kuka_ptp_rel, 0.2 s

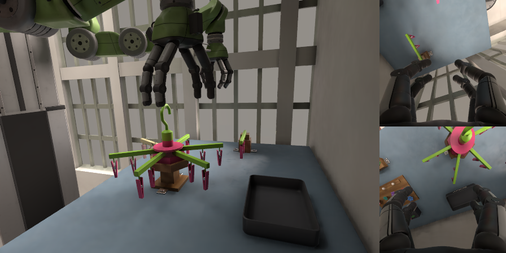R joints -28 34 40 37 124 143 70, 581 66 254, 0 0 -100, 13 99 0, 118, tips 18 -67 147, 18 67 147, -18 67 147, -18 -67 147. L joints 39 -6 84 36 63 -151 14, 432 477 258, 0 0 -100, -98 17 0, 45, tips 18 31 147, 18 -30 146, -18 -30 146, -18 30 146. Torso joints 799. Base. Camera 837 -264 283, -57 79 -21, 81 58 -5

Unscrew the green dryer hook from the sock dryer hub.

R: PTP_REL {A1 -4.02, A2 -6.25, A3 3.03, A4 6.14, A5 -5.14, A6 6.39, A7 14.68}
R: GRIP(101.3)
R: SET_thumb({thumb_x 0.0, thumb_y 4.0, thumb_z 0.2})
R: SET_index({index_x 0.0, index_y -6.6, index_z 0.3})
R: SET_middle({middle_x 0.0, middle_y -6.6, middle_z 0.3})
R: SET_ring({ring_x 0.0, ring_y 6.6, ring_z 0.3})
L: PTP_REL {A1 -0.07, A2 -0.10, A3 0.10, A4 0.02, A5 -0.01, A6 -0.03, A7 0.08}
L: GRIP(44.9)
